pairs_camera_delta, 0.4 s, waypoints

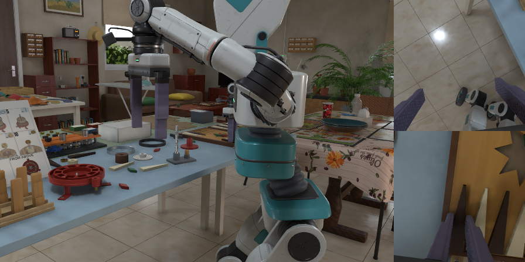R 180 42 1805, -2 98 19, 62 -14 78, 21. L -112 -8 810, -2 98 20, -51 -18 84, 128. Base. Camera 427, 3 -98 -20

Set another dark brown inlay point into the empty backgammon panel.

R: position x=+0 y=+1 z=+0 rotation rx=+0.5 ry=+0.0 rz=+0.1 grip=+15 | L: position x=+0 y=+0 z=+0 | base forward=+0 left=+0 turn_left=+0.0
